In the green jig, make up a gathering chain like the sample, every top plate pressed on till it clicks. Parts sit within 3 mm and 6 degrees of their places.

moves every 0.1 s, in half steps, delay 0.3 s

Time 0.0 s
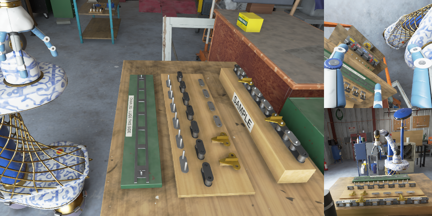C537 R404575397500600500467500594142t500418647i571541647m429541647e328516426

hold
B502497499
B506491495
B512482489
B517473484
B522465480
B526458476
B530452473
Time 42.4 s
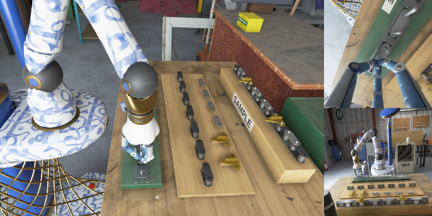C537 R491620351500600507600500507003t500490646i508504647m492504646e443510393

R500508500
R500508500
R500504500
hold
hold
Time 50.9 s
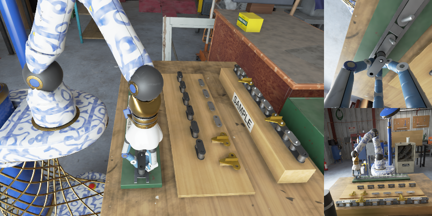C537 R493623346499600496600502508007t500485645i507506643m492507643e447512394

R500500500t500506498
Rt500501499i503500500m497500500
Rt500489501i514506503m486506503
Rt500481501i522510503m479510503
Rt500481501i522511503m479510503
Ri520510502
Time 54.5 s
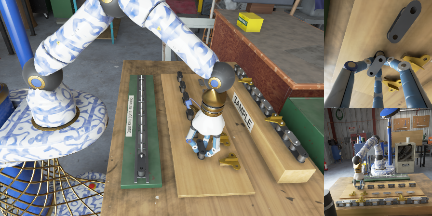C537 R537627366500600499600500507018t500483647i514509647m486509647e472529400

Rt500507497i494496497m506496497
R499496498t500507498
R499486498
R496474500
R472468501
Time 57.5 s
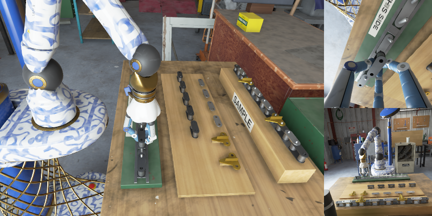C537 R491618367499600501600501508008t500486645i508507643m492508643e436507400

R500510500
R498510501
R498510501
R500510500
R500510500
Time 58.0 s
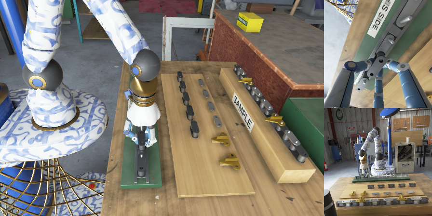C537 R491622367499600501600501508008t500486645i508507643m492508643e438508400

hold
R500500500
hold
hold
Rt500504498i500497500m500497500
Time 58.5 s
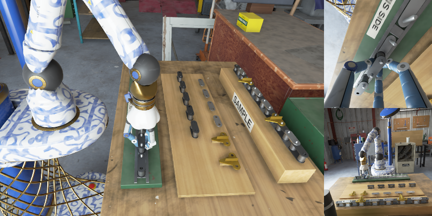C537 R491624367498600501600501508008t500486645i508507643m492508643e440508400

Rt500495500i508502502m492502502
Rt500484501i519508503m482508503
Rt500480501i522510503m478510503
Rt500483501i520510502m480509502
Rt500492500i510505501m490505501
Ri503502500m497502500
hold
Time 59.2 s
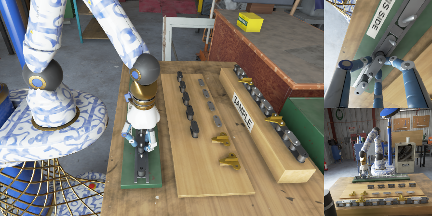C537 R491624367499600501600501508028t500476646i518511645m482512645e440508400

R500484500i499499500m501500500
R500450500
R513440505
R541466520
R569490537
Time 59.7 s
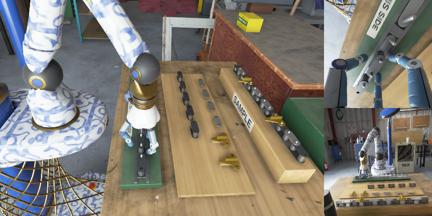C537 R491623367499600501600501508056t500464646i531518647m469518646e439508400

R585502543e558522526
R591504547499502498500e564528530
R592508546
R592514546
R592518546500500496500
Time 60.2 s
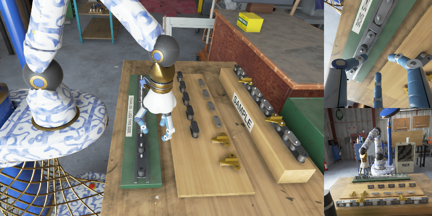C537 R504615373498600501600502508055t500464646i530517647m469518646e443510403

R585520545
R568518535
R548514523
R522506511
hold
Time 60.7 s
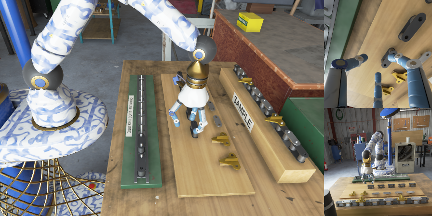C537 R529618386499600500600501507055t500464646i530517647m469518646e460520409

R499500498
hold
R500510500t500505500i495497500m504497500
R499530498500502500500t500510500i491495500m509495500
R499538498t500512500i489494500m510494500
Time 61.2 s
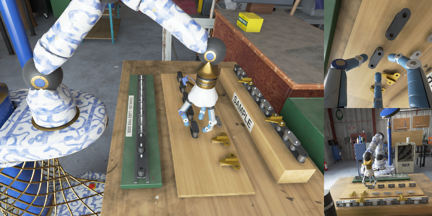C537 R536620389500600500600500507055t500464646i530517647m469518646e465523410

R500526500t500512500i489494500m510494500
R500510500t500512500i489494500m510494500
Rt500512500i490494500m510494500
Rt500501499i497498498m502499499
Rt500501498i495497496m503497497
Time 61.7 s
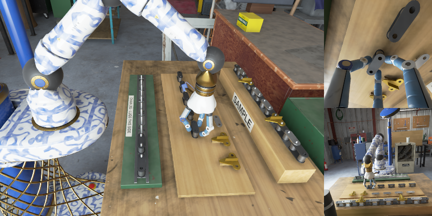C537 R536626389500600500600500506031t500477646i520512647m479512647e467525410

Rt500503496i492494493m504496495
Rt500503498i496497497m503497497
Rt500504499i497497499m503498499
hold
Ri499498500
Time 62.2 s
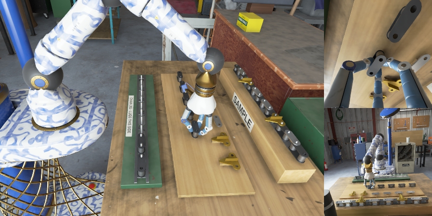C537 R536627388500600500600500506016t500482646i512508645m486508645e467525410

R500494500t500504499
R500482500
R487470501
R461466499
R434462497t500505498i498497499m502497499
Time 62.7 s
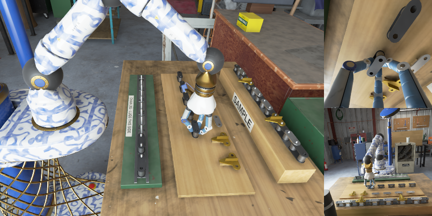C537 R536626388500600500600500506012t500483646i509507644m489508644e467525410

R416462495i497497499m503497499
R408466497t500506497i496496498m504496498
R405472496i496496497
R401480495t500507497i496496497m503496498
R401488495i497496498
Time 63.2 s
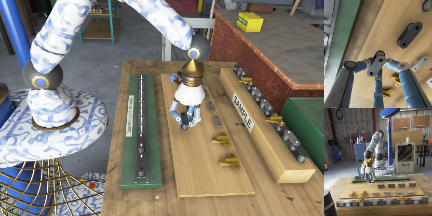C537 R523618388501600500600499506010t500484646i509507644m490508644e454516409

R407496495t500506498
R425504496
R448506500
R474502500
hold
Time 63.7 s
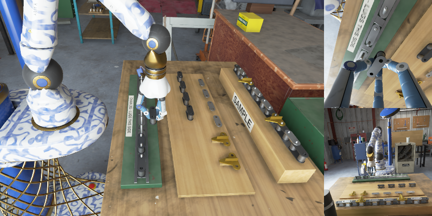C537 R496613388501600500600499506007t500485645i507506643m492507643e430506404

hold
hold
R502502499497500503500
R502506499493500505500
R501510502
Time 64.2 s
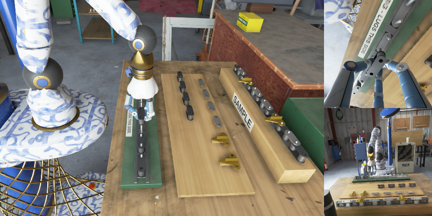C537 R489614388500600500600500506007t500485646i507506643m492507643e424504402

R500510500498502501500
R500508500
R500508500
R500510500
R500510500
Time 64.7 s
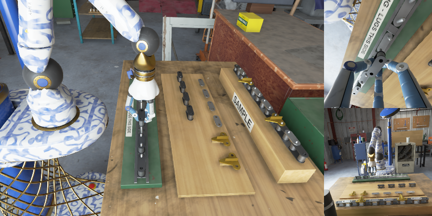C537 R490616387498600497600502506007t500485646i507506643m492507643e427505403

R500510500
R500510500
R500510500
R500510500
R499510498
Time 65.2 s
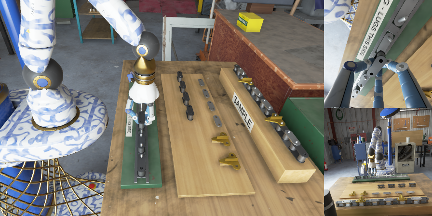C537 R490619387498600497600502506007t500485646i507506643m492507643e429505404

R499510498
R500510500
R501510502
R500508500
hold
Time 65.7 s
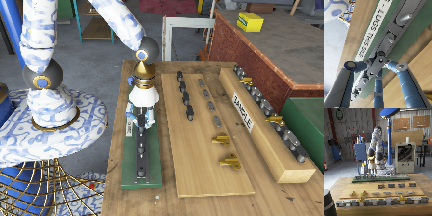C537 R490622387498600497600502506007t500485646i507506643m492507643e432506404

R500500500
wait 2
R500500500t500504498i499497499m501497499
Rt500496500i507502502m493502502
Rt500485501i518509503m482508503
Rt500480501i523511503m478510503
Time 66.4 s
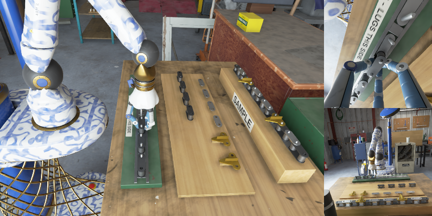C537 R490624387498600497600502506007t500485646i507506643m492507643e433506405

Rt500484501i523512503m480510502
Ri516508501
Rt500498500i506503500m496502500
hold
R500486500i499499500m501499500
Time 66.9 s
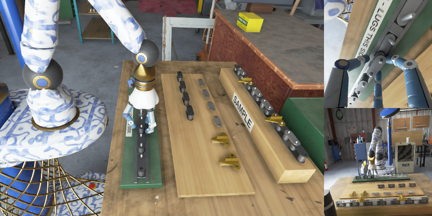C537 R490624387498600497600502506047t500467647i526515646m473516646e433506405

R500454500i498499500
R509440507
R537462522
R566488536502498499500
R584500546e565520536
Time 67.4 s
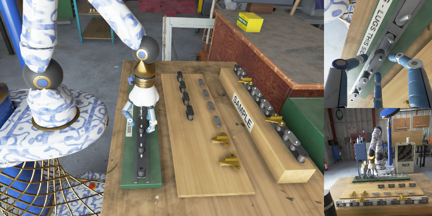C537 R490622387498600497600502506056t500465647i532518646m469518647e430505404

R588504551e569526543
R594508555503500497500
R593514553
R590518552
R584518548503500497500
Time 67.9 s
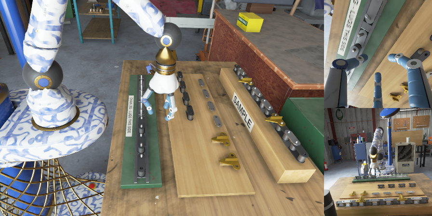C537 R507615397498600497600502506055t500465647i531518646m469518647e440509410

R570518538
R550514527
R526508515
hold
hold
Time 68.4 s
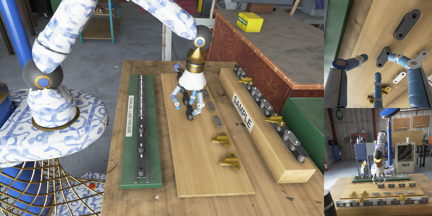C537 R531619410499600499600501506055t500465647i531518646m469518647e459520418

hold
R500522500t500505500i497498500m504498500
R497542499502498499500t500510500i492495500m509495500
R499534498t500512500i490494500m511494500
R500514500t500512500i490494500m511494500
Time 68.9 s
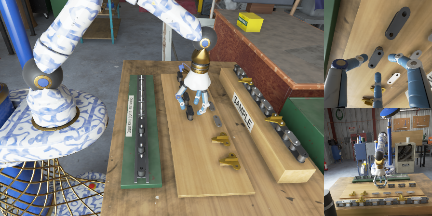C537 R534620412500600499600500506055t500465647i531518646m469518647e461522419

Rt500512500i490494500m511494500
R498502501t500511500i490494500m511494500
Rt500501499i499500499m502499499
Rt500502497i497498497m503498497
Rt500504496i495496495m505495495
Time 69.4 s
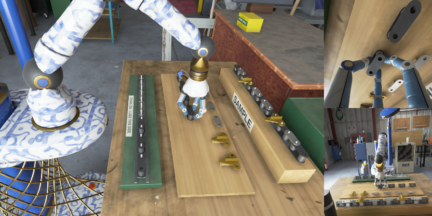C537 R534627412500600500600500507026t500480647i519511647m482511647e463524419

hold
Rt500506498i495496498m505495497
hold
R500496500
R500486500t500506498i498497499m502497499
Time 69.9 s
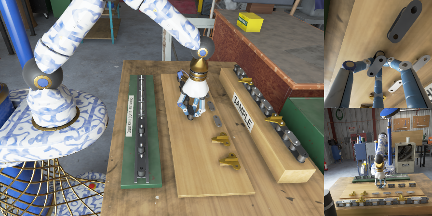C537 R534627412501600500600499507013t500483645i512508643m489508644e463524419

R496474500i498497499m502497499
R472466496t500506498i498497499
R446462494
R423462492
R411464493
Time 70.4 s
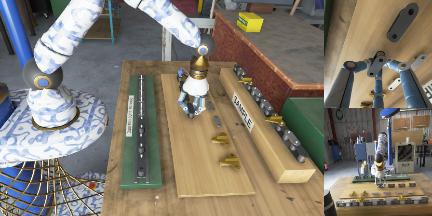C537 R534625412500600500600499507010t500485646i510507643m491507643e462523418

R403468490
R401476491
R401486491
R403494490
R416502491
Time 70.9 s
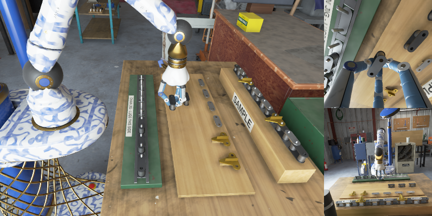C537 R513615410502600501600498507009t500485646i509507643m492507643e442510413

R439504493t500507498i498497499m502496499
R466504497
R489500500
hold
R500500500
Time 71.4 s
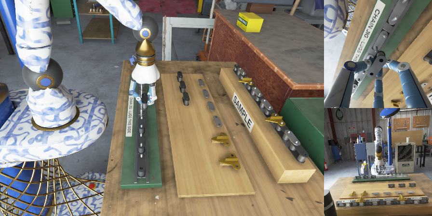C537 R489614408501600501600499507008t500485646i509507643m492507643e422504404

hold
R499502498
R499506498501498502500
R500508500
R500508500
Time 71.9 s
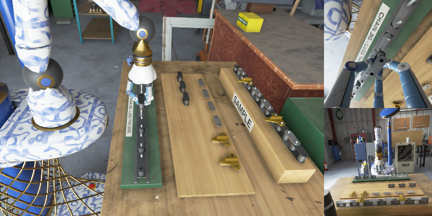C537 R488614408501600501600499507008t500486646i508508643m492507644e422504404

R500508500
R500510500
R500510500
R500510500
R500510500
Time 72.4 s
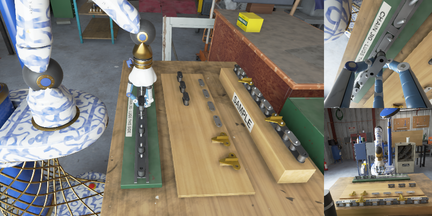C537 R488617408500600501600500508008t500486646i508508643m492507644e424504404

R500510500
R499510498
R499510498
R500510500
R500510500
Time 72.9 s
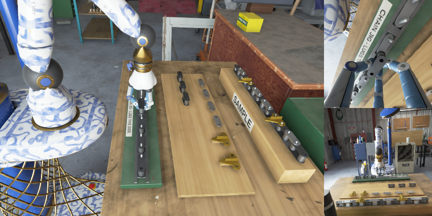C537 R488620408500600501600500508008t500486646i508508643m493507644e426505406

R500510500
R500510500
R500508500
hold
hold
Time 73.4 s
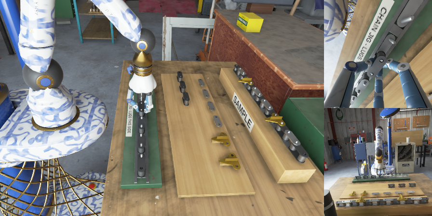C537 R488623408500600501600500508008t500486646i508508643m493507644e428505407

hold
R500500500t500504497i500497499m500497499
Rt500495499i508502501m492502501
Rt500484501i518507503m481508503
Rt500480501i521510503m478510503
Rt500483501i517508502m480510502
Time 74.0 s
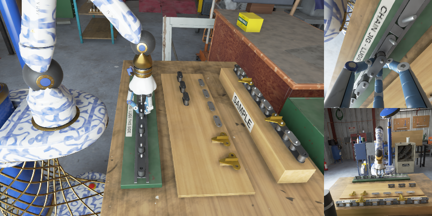C537 R488624408500600501600500508008t500486646i508508643m493507644e429506407

Rt500492500i509505501m490505501
Rm497502500
hold
R500484500
R500450500
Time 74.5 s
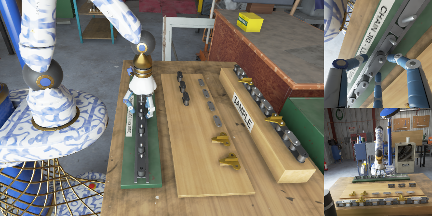C537 R488624408500600501600500508054t500464647i530517646m469518647e429505407

R512440508
R540464525
R569490543
R585502554e569522554
R587506555499500498500
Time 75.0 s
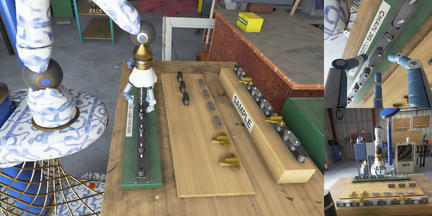C537 R489616409500600501600500508055t500464647i531518647m469518647e424504405

R591510558
R593514557501502497500
R592518555
R583520550
R569520543
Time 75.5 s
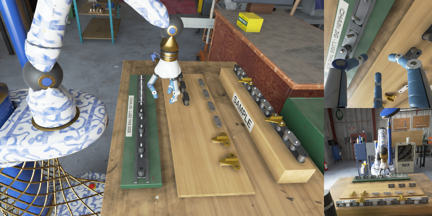C537 R511615422499600500600501508055t500464647i531518647m469518647e442511418

R546514529
R521506513
hold
hold
hold
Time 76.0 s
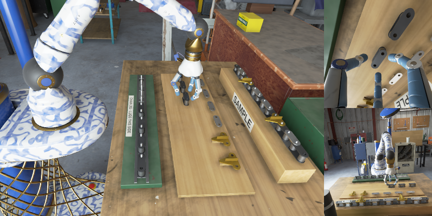C537 R531620434500600500600500507055t500464647i531518647m469518647e458523426

R502522499t500505500i495497500m504497500
R502542499t500511500i490494500m509494500
R500534500t500512500i489494500m510494500
R500514500t500512500i489494500m511494500
R498504501t500512500i489493500m511494500
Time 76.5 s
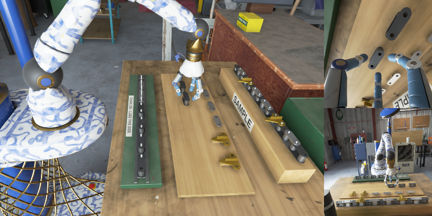C537 R532622434501600500600499507054t500465647i530518647m470518647e459523427

Rt500511500i490494500m511494500
Rt500502499i497498498m503498498
Rt500503497i495497496m504497496
Rt500505496i493495494m505496495
Rt500505497
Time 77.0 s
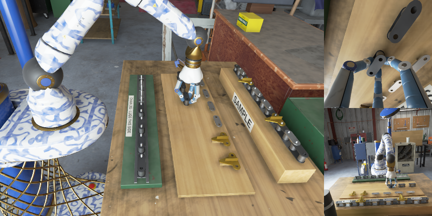C537 R532627435501600500600499507019t500483647i515509648m485510647e461525427

Rt500507497i494495497m505496498
hold
R500496500t500506498
R500486500i498497499
R496474500
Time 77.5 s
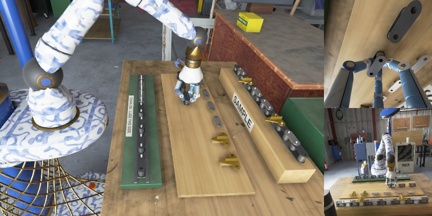C537 R532627435501600500600499507010t500484645i509507643m490507643e461525427

R472466496498502501500
R444464490
R424462488500500500500
R412464486
R406470487
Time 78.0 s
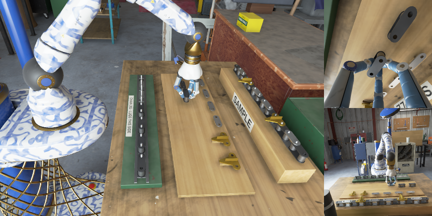C537 R531623434501600500600499507008t500485645i507506643m492507643e457522427

R403478486
R403486486
R403494486
R417500487
R438504491
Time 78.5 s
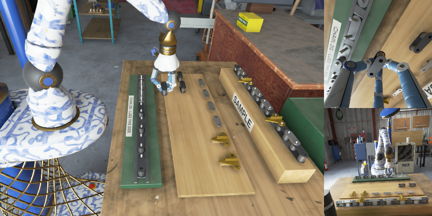C537 R506614431502600500600498507007t500485645i507506643m492507643e437509418

R466504497
hold
hold
hold
R499502498
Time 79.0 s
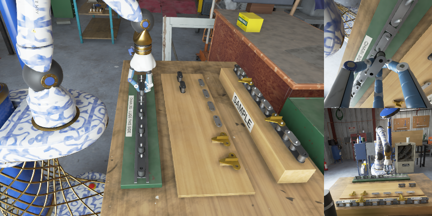C537 R486614429501600500600499507007t500485645i507506643m492507643e423504408

R499506498499502503500
R502508499
R502508499498500501500
R499508498
R500510500
